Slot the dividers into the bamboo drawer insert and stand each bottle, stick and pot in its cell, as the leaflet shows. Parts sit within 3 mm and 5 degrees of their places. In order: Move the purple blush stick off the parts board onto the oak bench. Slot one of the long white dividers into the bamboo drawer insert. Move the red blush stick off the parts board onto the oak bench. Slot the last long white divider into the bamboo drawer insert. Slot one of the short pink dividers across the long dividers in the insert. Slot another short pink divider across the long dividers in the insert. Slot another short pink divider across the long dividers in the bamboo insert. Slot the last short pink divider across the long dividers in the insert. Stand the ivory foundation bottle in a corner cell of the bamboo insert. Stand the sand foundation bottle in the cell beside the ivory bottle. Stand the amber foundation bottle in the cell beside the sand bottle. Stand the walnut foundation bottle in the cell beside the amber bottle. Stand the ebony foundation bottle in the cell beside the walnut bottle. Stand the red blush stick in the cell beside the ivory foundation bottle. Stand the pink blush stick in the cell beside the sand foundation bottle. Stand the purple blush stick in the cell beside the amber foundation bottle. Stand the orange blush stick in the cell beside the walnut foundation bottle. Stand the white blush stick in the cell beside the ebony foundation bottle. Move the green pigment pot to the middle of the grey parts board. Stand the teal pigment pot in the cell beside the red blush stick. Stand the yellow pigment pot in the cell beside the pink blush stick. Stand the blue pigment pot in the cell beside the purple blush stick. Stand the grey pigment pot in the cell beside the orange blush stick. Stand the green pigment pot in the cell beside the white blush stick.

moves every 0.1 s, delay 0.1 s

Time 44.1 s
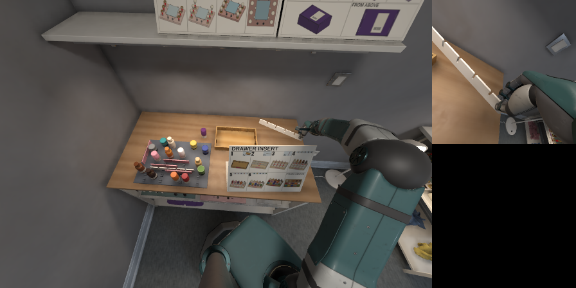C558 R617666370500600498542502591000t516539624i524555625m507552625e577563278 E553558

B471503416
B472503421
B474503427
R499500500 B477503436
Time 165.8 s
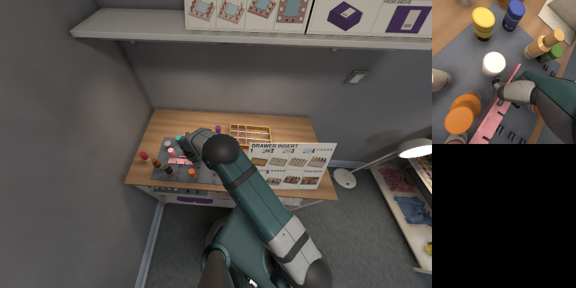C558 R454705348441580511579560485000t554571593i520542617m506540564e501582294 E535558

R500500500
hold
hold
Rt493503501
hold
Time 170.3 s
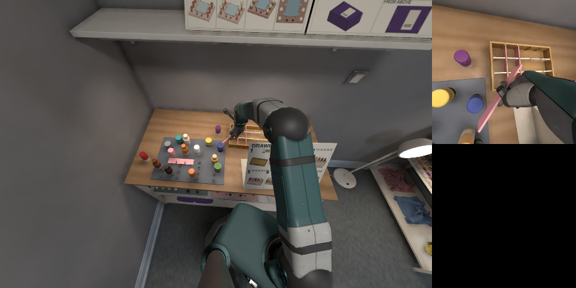C558 R522682372455579460561561551000t539573597i520542617m506540564e539569304 E535558

R548507518500478500500
R549507518501478500500
R549507518501478500500
R548507519500478500500
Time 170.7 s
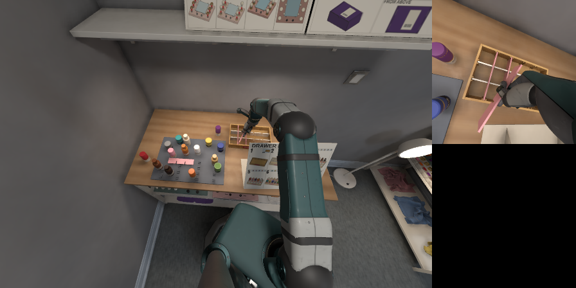C558 R544685380470579447540561568000t539573597i520542617m506540564e550577310 E535558

R547507518500478500500
R543508516500479500500
R527512510500486500500
R510515504
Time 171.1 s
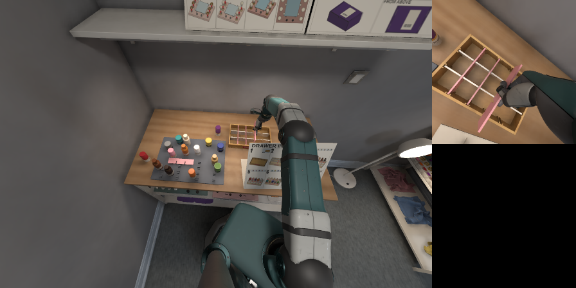C558 R564688387487579440517561577000t539573597i520542617m506540564e559591314 E535558

R501511500
R500506499
R500502500
hold
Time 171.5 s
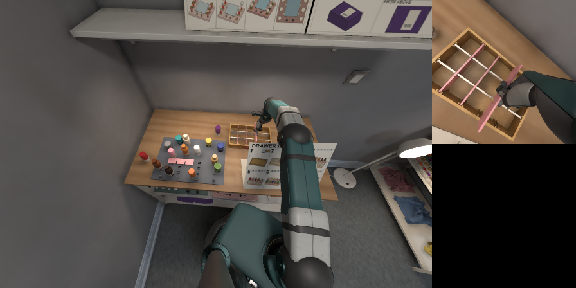C558 R565692387488579440516561577000t539573597i520542617m506540564e561597316 E535558

hold
hold
R500503500
R500507500
R500509500
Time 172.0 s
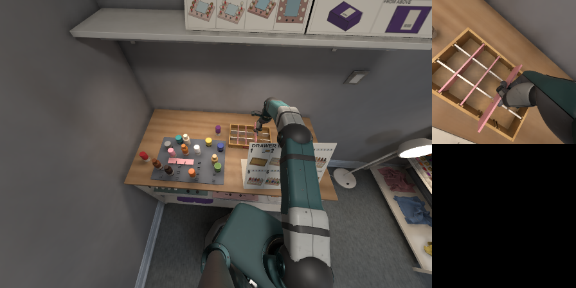C558 R565693388488579440516561577000t539573597i520542617m506540564e561597316 E535558

R500507500
R500504501
R500503502
R500505502
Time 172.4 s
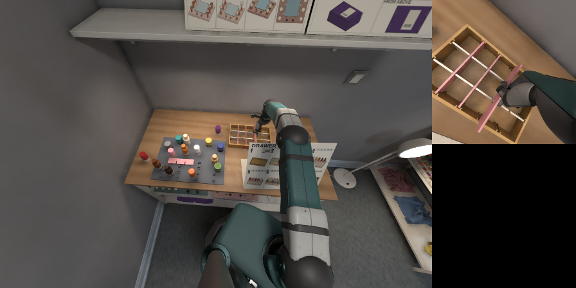C558 R565696388488579440516561577000t539573597i520542617m506540564e561600316 E535558

R500507500
R500506499
R500504500
hold
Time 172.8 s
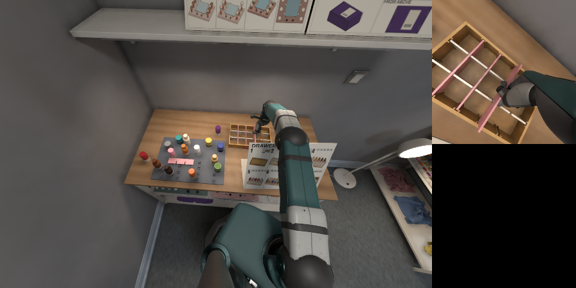C558 R565699388488579440516561577000t539573597i520542617m506540564e561602316 E535558

hold
hold
R501501499501500500500
R501503498503500500500
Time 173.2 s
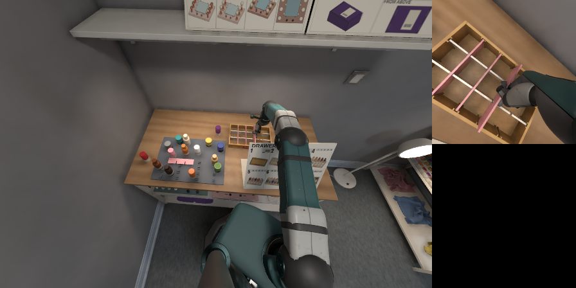C558 R565699388488579440516561577000t539573597i520542617m506540564e561603316 E535558

R500505498503500500500
R500505499502500500500
hold
hold
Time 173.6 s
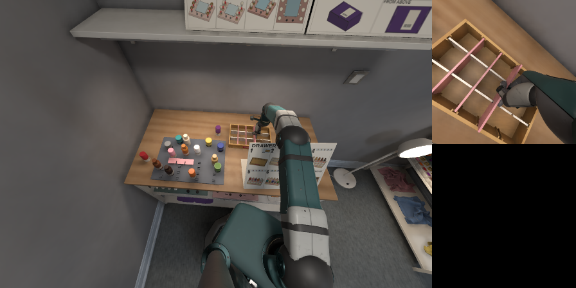C558 R565701388488581443516559579000t539573597i520542617m506540564e561600316 E535558

R500500500
hold
Rt499502499
Rt499503497
Rt499503497
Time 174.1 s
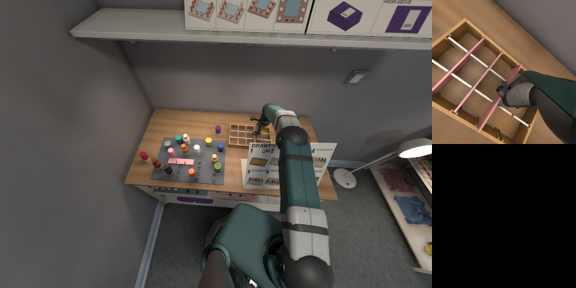C558 R565701388488581443516558580000t540573597i520542617m506540564e561600316 E535558

Rt499502498
Rt499501499
Rt499500500
Rt499499500
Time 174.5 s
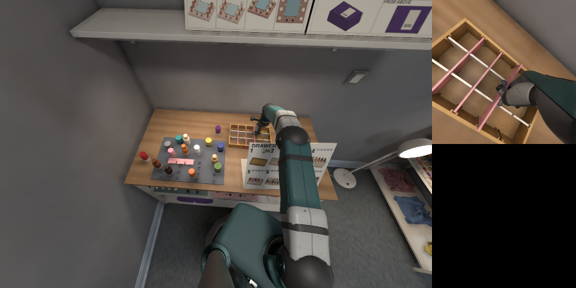C558 R565701388488581443516558580000t541574596i520543618m506540564e561600316 E535558

Rt499499501
Rt500498501
hold
hold
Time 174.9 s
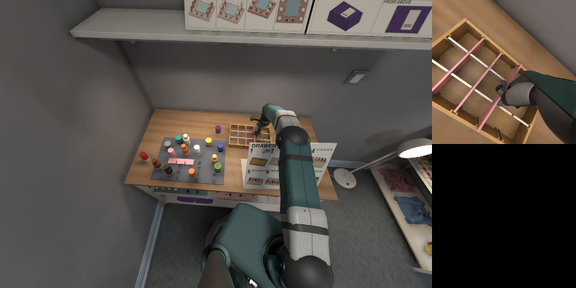C558 R565701388488581443516558580000t541573596i520542617m506540564e561600316 E535558

Rt498504497
Rt498505496
Rt498505496
hold
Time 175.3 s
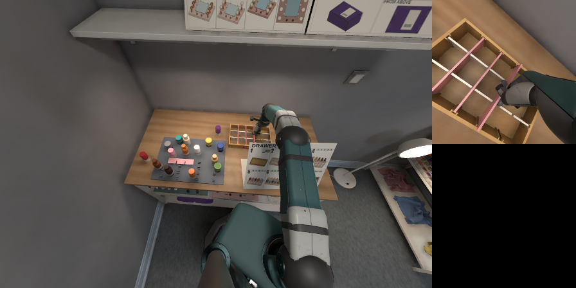C558 R565701388488581443516558580000t541574595i520542617m506540564e561600316 E535558

Rt499502498
Rt499501499
Rt499499500
Rt500498501
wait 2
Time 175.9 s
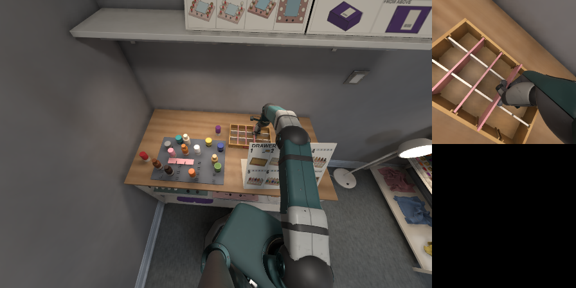C558 R565701388488581443516558580000t541573596i520542617m506540564e561600316 E535558

Rt499502499
Rt504493507
Rt504490509
Rt504489510
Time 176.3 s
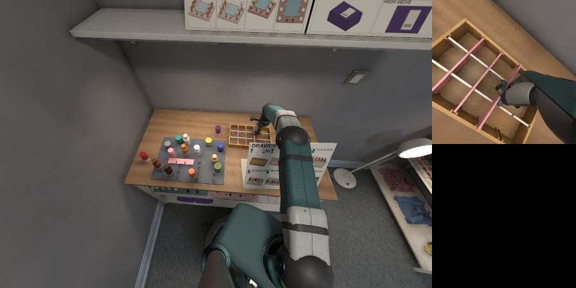C558 R565701388488581443516558580000t542572597i520542617m506540564e561600316 E535558

Rt505488508
Rt505490506
Rt503495503
hold
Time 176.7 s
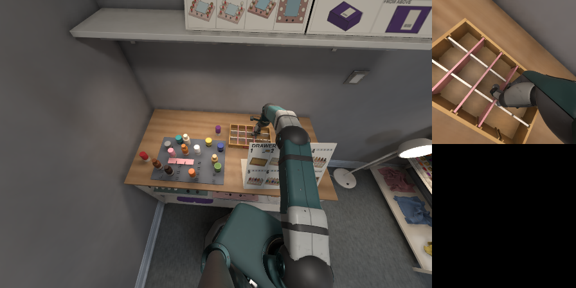C558 R565701388488581443516558580000t549558608i520542617m506540564e561600316 E535558

hold
hold
hold
R501490500t501499503
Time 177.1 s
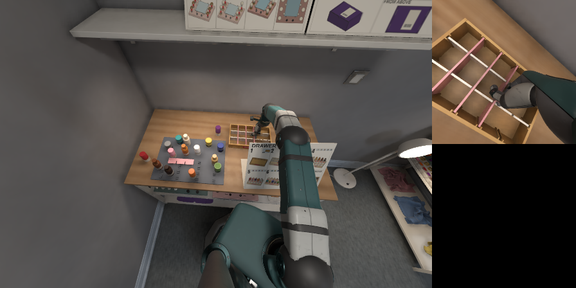C558 R565701388488581443516558580000t550556609i520542617m506540564e561600316 E535558

R502480500
R502476499t501499502
R501480499t500498502
R500486500
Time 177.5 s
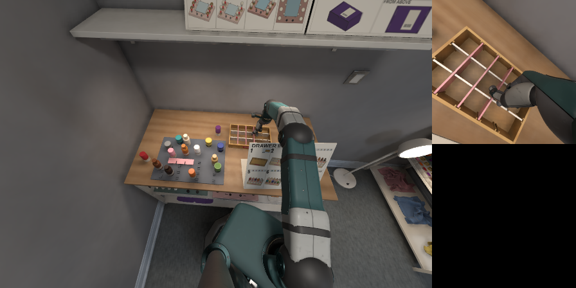C558 R566693388488581443516558580000t551555612i520542617m506540564e561595315 E535558

R500493500
hold
hold
Rt500499501
hold
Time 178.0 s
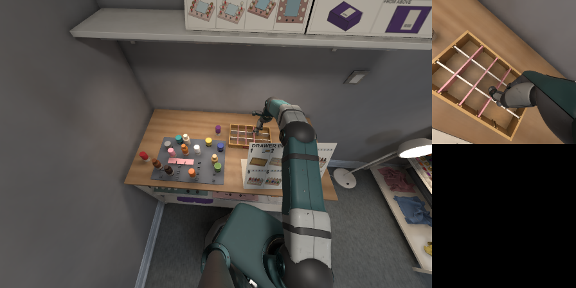C558 R566691388488581443516558580000t550553614i520542617m506540564e561593315 E535558

Rt494497503
Rt504482505
Rt504483504
Rt504483503
Rt504487500
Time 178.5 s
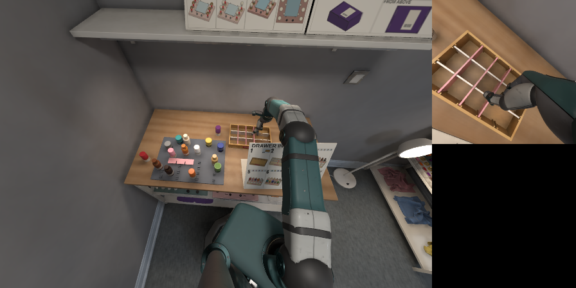C558 R566691388488581443516558580000t552538619i520542617m506540564e561593315 E535558

hold
Rt504495499
Rt504498499
Rt505500498
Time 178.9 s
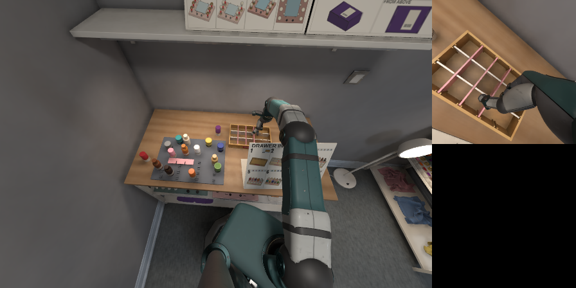C558 R566691388488581443516558580000t556528619i520542617m506540564e561593315 E535558

Rt505500498
Rt505501498
Rt504501498
Rt504501498
